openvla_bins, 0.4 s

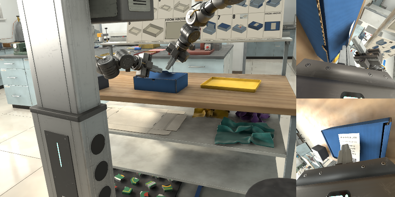R 105 -163 1279, -46 73 51, 75 63 -22, 0. L 55 -140 1222, 78 18 60, 15 -98 9, 0. Base. Camera 331, -5 -95 -29

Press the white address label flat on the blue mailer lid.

125 142 134 128 128 128 0 128 138 129 128 128 128 0 128 128 128
